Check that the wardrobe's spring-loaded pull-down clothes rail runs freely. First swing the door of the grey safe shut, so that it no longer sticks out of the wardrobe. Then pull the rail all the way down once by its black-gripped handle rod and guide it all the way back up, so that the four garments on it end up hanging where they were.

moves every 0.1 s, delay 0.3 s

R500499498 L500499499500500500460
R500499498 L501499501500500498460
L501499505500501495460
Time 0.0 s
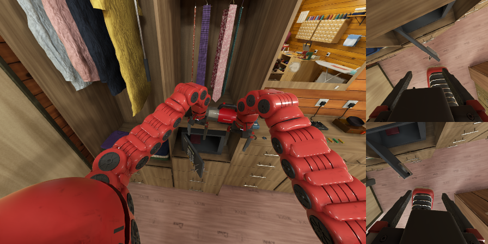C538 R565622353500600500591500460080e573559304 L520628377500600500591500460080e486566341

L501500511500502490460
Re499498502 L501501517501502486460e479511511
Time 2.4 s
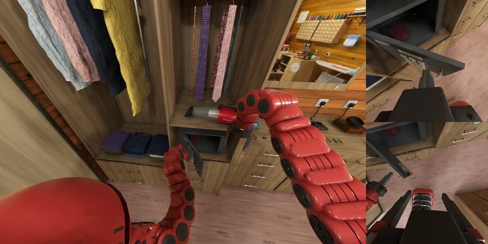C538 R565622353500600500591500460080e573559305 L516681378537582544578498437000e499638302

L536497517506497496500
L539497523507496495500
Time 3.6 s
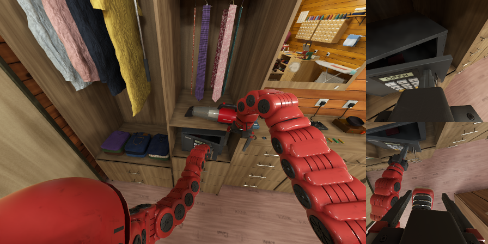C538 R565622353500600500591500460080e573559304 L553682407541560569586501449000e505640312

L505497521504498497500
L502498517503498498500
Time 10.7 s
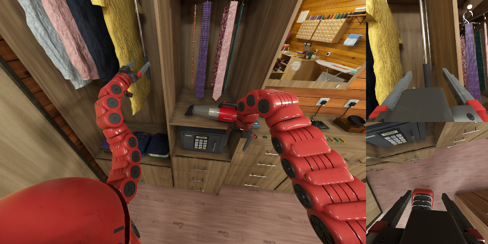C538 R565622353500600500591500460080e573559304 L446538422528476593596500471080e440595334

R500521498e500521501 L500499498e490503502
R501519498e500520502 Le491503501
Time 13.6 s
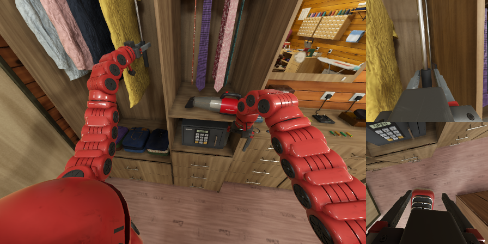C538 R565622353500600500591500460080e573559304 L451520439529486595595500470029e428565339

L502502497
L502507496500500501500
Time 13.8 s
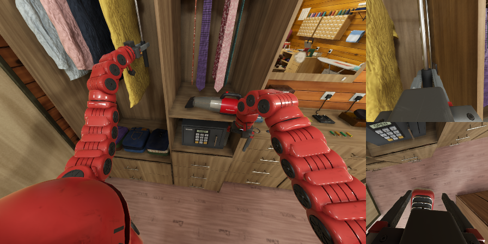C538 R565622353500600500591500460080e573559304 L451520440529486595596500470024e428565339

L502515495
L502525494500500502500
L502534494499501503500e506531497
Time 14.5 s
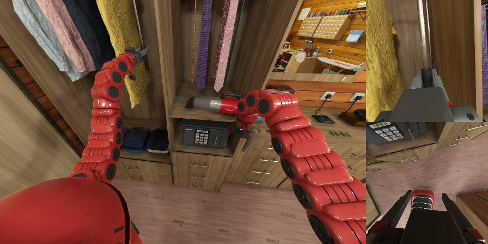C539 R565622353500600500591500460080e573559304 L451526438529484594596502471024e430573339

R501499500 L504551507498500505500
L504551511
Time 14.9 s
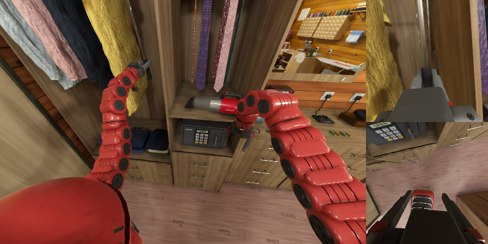C538 R565622353500600500591500460080e573559305 L451542438528484595596505472024e435588338

L505552521497498505500
L505550524
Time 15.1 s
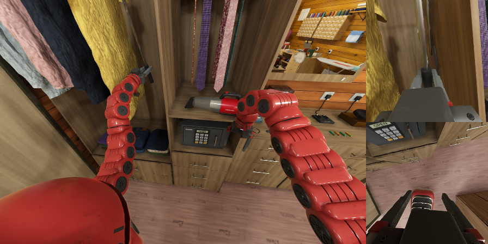C538 R565622353500600500591500460080e573559306 L451549440528484595596507473024e437594339

R500500501 L506547527498498504500
L507545530498498505500
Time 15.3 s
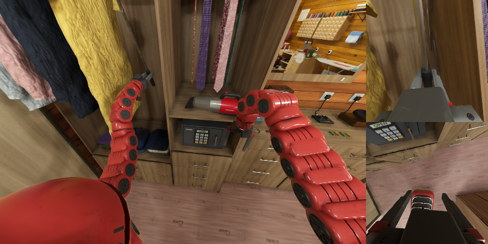C538 R565622354500600500591500460080e573559307 L451555442528484595596508473024e439599340

R500501502 L507542532
L507538532498498504500
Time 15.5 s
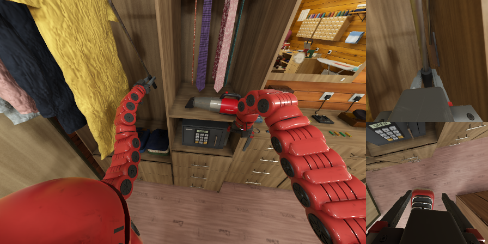C538 R565622354500600500591500459080e573559307 L452565446526485595596510475024e440603340

L506533530
L505526525498497502500
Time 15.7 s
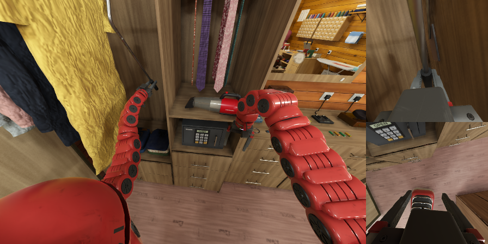C538 R565622354500600500591500460080e573559307 L452573451525485596596512476024e441606342

L505519520
L504513515
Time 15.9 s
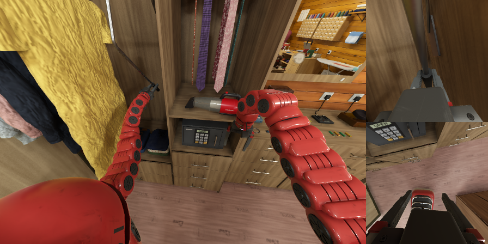C538 R565622354500600500591500459080e574559307 L453580456525485596596514477024e440608345

L504509511498499502500
L503507510
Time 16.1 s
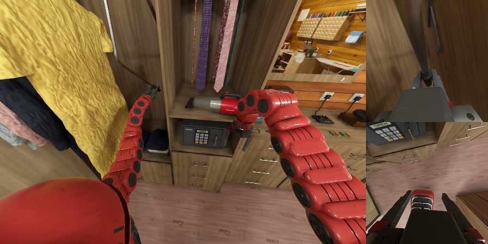C538 R565622354500600500591500460080e573559306 L453584459524485596597514478024e441610347

R501500500 L503507510
L504507510
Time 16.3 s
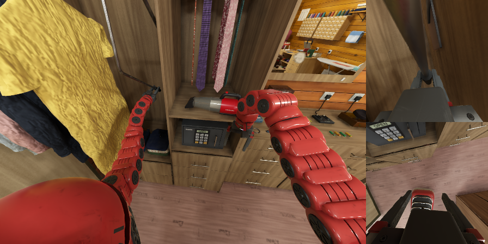C538 R565622354500600500591500460080e573559306 L453586461523486596597515479024e442610348

L504507511498499501500
L503506509
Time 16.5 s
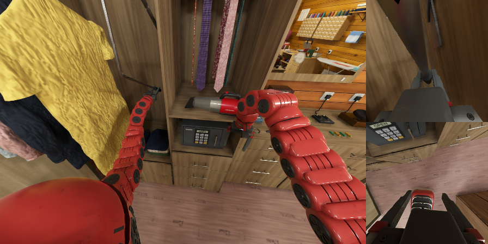C538 R565622353500600500591500460080e573559306 L453588463523486596597515479024e442610349

hold
hold
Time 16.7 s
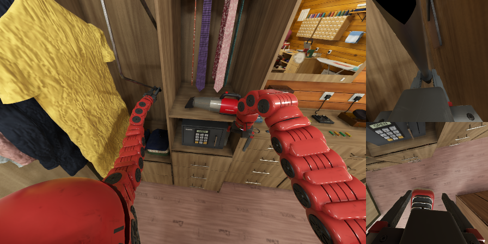C538 R565622354500600500591500460080e573559306 L453588464523486596597515479024e443610350

hold
L503501503
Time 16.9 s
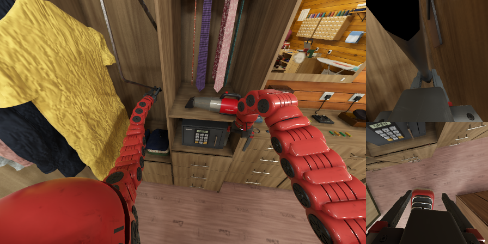C538 R565622354500600500591500460080e573559306 L454589465523486596597515480024e443610351

L503498499
R500500500 L502494494
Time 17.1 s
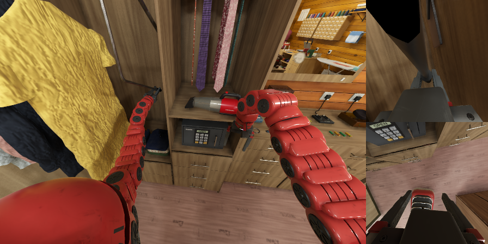C538 R565622354500600500591500460080e573559306 L454589465522486596597515480024e443610351

L501487487499501500500
L501478478499502500500
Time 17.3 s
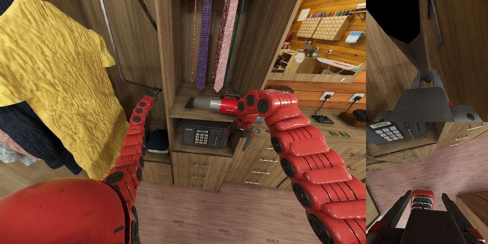C538 R565622354500600500591500460080e573559306 L454589465522486596597515480024e443610351

L500468469500503499500
L499459463502504498500
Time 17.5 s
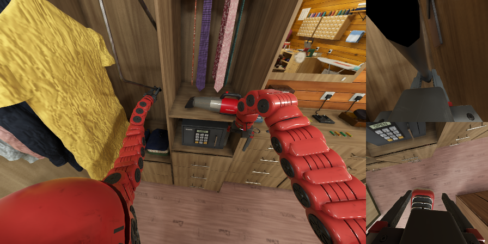C539 R565622353500600500591500460080e573559304 L454589463522487597597515480024e443610348

L499454463503504497500
L499453466503504497500
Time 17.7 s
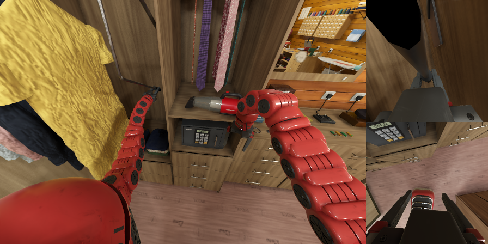C539 R565622352500600499592500460080e573559302 L453588460522489597597515480024e442608344

L500453471503504497500
L500453474
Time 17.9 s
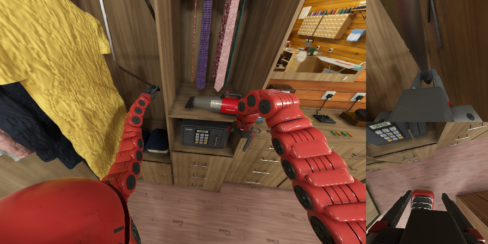C539 R565622351500600499591500460080e574559302 L452583454523491597597514478024e442608340

R501498497 L501451477503504497500
L501448479503504497500
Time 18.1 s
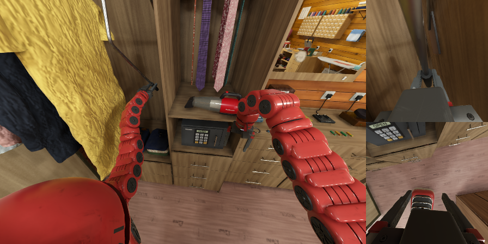C539 R565622351500600500591500460080e573559302 L451576449524491597596512477024e442607339

L501445480504503496500
R500498496 L501445484504503496500
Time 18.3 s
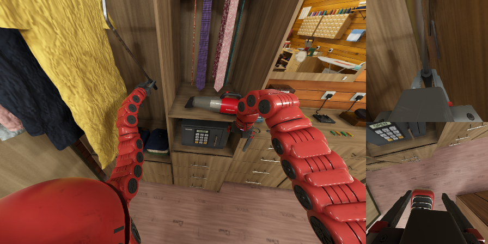C539 R564622352500600500592500460080e573559302 L451571446525491596596511476024e442605338

L501445487503503496500
L501447490502502496500
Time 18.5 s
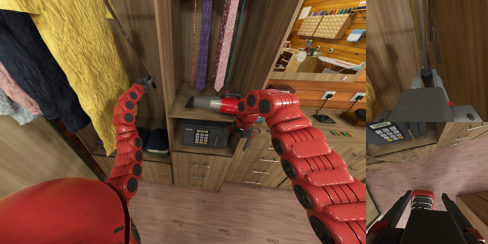C539 R565622352500600500591500460080e573559303 L451563442527491596596510474024e441601338

L501448492502502496500
L501451495502502496500
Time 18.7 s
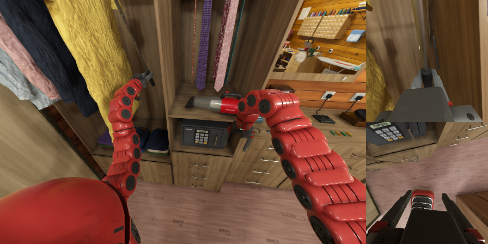C539 R565622352500600500591500460080e573559303 L451555440528489595596508473024e440597339

L502453497502502496500
L502458499e488464500
